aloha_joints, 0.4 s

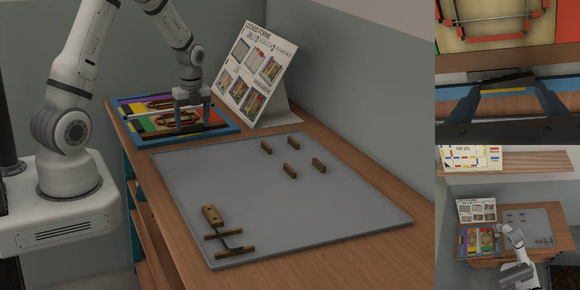R joints -27 25 117 0 38 -61, 468 210 50, 0 0 -100, 100 -3 0, 79. Torso joints 447. Base. Camera -35 -1199 692, 35 83 -43, 92 -39 -1
[-0.476, 0.438, 2.045, -0.001, 0.663, -1.067, 0.72, 0.447, 0.000, 0.000, 0.000]

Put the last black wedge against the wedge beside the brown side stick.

[-0.475, 0.469, 2.054, 0.000, 0.622, -1.068, 0.67, 0.447, 0.000, 0.000, 0.000]
